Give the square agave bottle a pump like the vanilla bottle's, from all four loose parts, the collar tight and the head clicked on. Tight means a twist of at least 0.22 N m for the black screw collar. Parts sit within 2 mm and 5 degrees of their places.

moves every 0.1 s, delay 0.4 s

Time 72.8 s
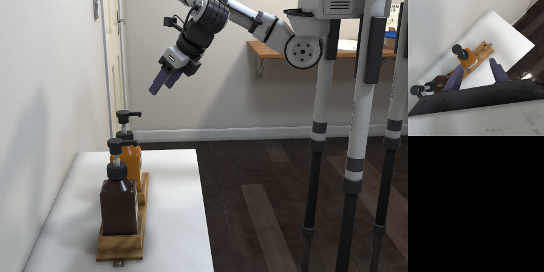C521 R474580542446580527545500589060e494525615

hold
hold
hold
hold
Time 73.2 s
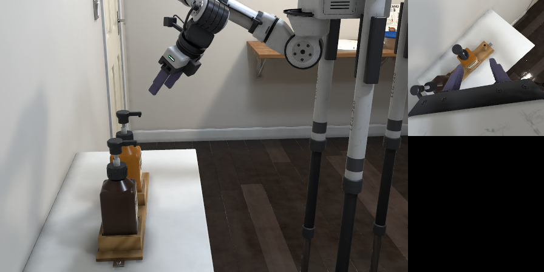C521 R474580542446580527545500589060e494525615

done
